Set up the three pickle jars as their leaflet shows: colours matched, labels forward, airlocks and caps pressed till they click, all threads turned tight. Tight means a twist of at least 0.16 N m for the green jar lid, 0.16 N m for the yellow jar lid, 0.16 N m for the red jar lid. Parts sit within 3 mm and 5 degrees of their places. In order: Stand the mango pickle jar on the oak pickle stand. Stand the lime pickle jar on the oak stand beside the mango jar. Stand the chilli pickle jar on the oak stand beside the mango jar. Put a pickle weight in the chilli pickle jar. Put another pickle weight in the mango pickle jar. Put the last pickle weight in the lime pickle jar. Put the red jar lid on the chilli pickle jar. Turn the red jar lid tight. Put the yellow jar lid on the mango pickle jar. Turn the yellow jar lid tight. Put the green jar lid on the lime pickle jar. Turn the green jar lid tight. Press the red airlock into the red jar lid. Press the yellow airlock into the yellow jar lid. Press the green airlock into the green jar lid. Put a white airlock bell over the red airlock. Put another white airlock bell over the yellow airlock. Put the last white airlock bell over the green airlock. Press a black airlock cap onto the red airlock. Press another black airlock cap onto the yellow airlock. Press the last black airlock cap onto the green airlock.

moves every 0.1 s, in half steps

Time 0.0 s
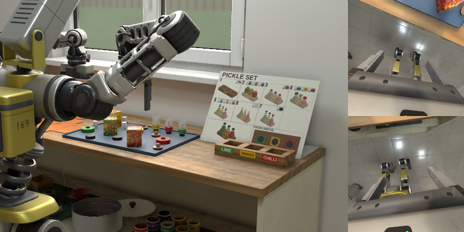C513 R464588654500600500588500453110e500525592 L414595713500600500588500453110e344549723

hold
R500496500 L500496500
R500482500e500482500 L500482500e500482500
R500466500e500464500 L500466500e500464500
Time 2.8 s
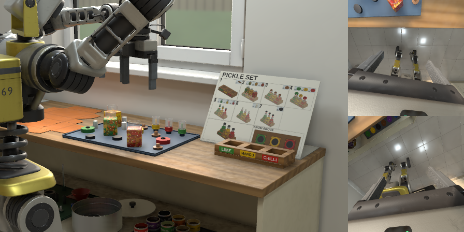C513 R473566622500600500564500423110e485503554 L449573695500600500565500424110e384527732

B500500423
B500500425
B499500428
B499500434
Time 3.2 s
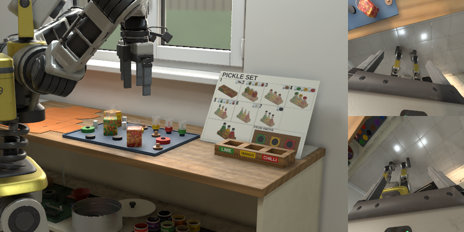C513 R472566602500600500545500411110e468503533 L465573680500600500546500411110e410527729

B499500441
B500500450
B500500460
B500500470
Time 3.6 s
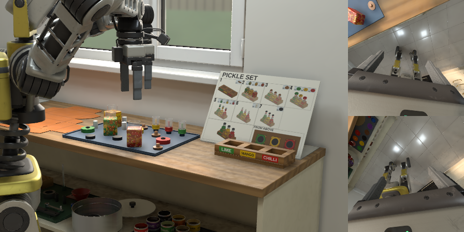C513 R469566590500600500532500405110e454503521 L474573668500600500533500405110e428527724

L499500503 B500500481
B501500491
R502500503 L499500503 B508500489
R502500503 B520500475
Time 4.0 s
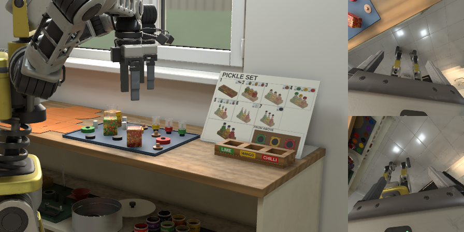C513 R470565588500600500528500404110e451503519 L477572665500600500528500404110e434527723

R503500501 B533499457
R505502497 L508502498 B543498444
B548497439
B546497441
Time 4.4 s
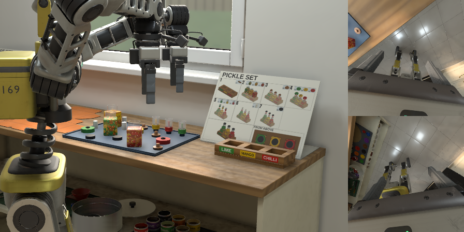C513 R483566578500600500512500401110e452503514 L503573653500600500512500401110e467527718

B539498450
B528499464
R497498502 B514500482
L495498503 B508500503
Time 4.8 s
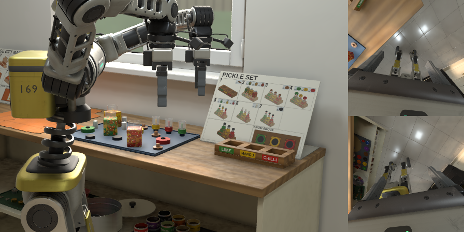C513 R490566572500600500503500400110e453503510 L517573645500600500503500400110e491527712

B515500523
B526501536
L508504502 B529501538
R506502503 B522501528
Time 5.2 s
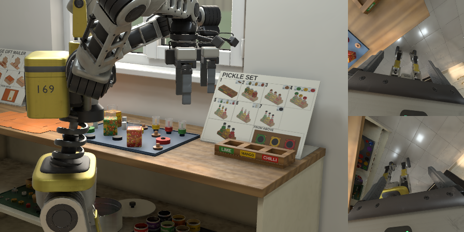C513 R505566581499600500512500401110e472503515 L524573656500600500513500401110e491527719

R496498500
L494496497 B501500501
B500500500
B502500503
